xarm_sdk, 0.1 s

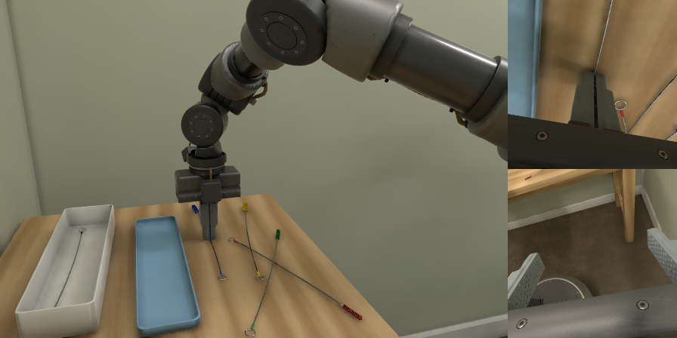R 453 -24 232, -2 82 -57, 100 0 -5, 110. L 472 633 12, 0 0 -100, 1 -100 0, 1. Camera -212 743 349, 92 -26 -30, -28 -96 0
right.set_servo_cartesian([453.4, -24.3, 232.1, -175.3, -55.4, 85.9])
right.set_gripper_position(850)
left.set_servo_cartesian([471.7, 633.0, 12.0, 180.0, 0.0, 0.4])
left.set_gripper_position(5)

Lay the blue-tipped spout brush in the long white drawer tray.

right.set_servo_cartesian([453.5, -24.1, 232.2, -175.3, -55.4, 85.9])
left.set_servo_cartesian([471.8, 633.0, 21.7, 180.5, -0.1, 0.4])
left.set_gripper_position(12)
